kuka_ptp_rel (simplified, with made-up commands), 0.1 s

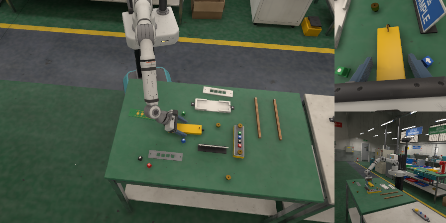R joints 5 71 65 -115 -56 -124, 780 100 20, 21 73 -65, 96 -28 -1, 74. Torso joints 541. Base. Camera 1420 -135 1206, -54 12 -83, 20 98 0

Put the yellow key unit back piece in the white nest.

PTP_REL {A1 0.01, A2 0.00, A3 -0.08, A4 -0.06, A5 -0.08, A6 0.10}
GRIP(34.3)
